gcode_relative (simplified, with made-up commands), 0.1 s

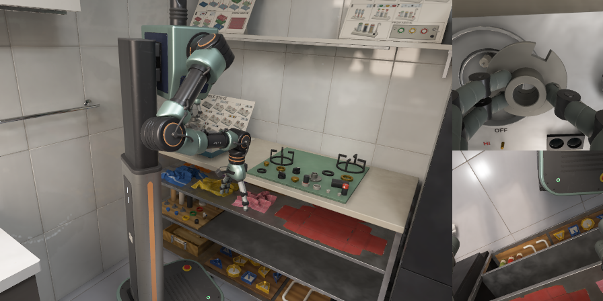R 152 -274 868, 1 0 -100, 0 100 0, 126, tips 0 -75 146, 12 74 147, -12 74 147. L 437 632 939, 0 0 -100, 31 -95 0, 29, tips 0 23 145, 12 -23 146, -12 -23 147. Base. Camera -461 -1144 1446, 51 79 -34, 85 -53 5

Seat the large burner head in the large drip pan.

T2 G91 G1 X0.0 Y0.0 Z0.0 A0.0 B0.0 C0.0 S14.9
M100 (base) -3.1 4.3 1.0
